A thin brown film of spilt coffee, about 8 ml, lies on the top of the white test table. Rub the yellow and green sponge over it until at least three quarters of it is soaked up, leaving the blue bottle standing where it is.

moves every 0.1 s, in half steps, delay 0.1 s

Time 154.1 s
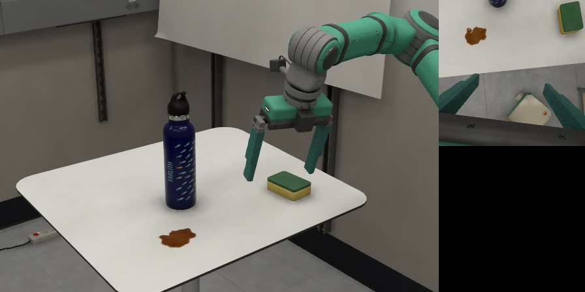C522 R525651585483596520591508540128e604596640

hold
R504504514
R509510533503498502500
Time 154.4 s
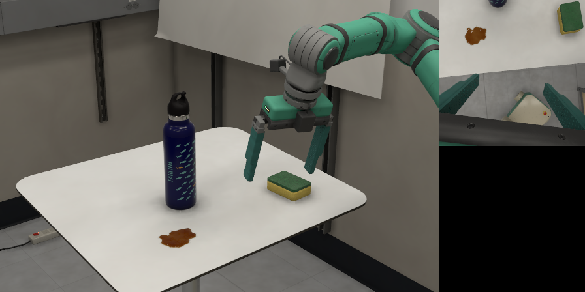C522 R525651585483596520591508540128e604596640

R517514556506494501500
R520518574508492502500
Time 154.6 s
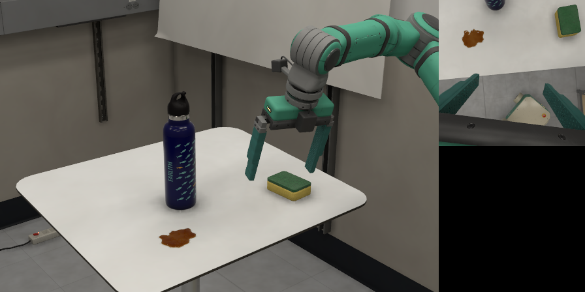C522 R527652590482596521591508541128e606598641

R526520588510490503500e578536521
R527520594513488505500e587534517
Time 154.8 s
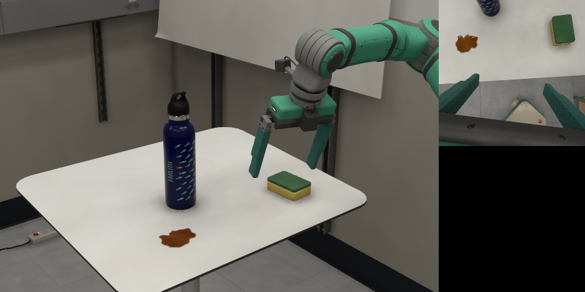C522 R529654599480595524589507544128e613602644

R531518596516488504500
R530516597516486504500
